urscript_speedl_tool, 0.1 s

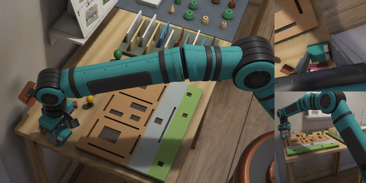R -198 1050 728, 0 100 0, -50 0 -87, 59. Camera 1830, 4 75 66, 100 -5 0

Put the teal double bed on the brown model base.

speedl(in_tool([-0.002, -0.002, -0.005, 0.00, 0.00, 0.00]), a=5)
rq_move(141)
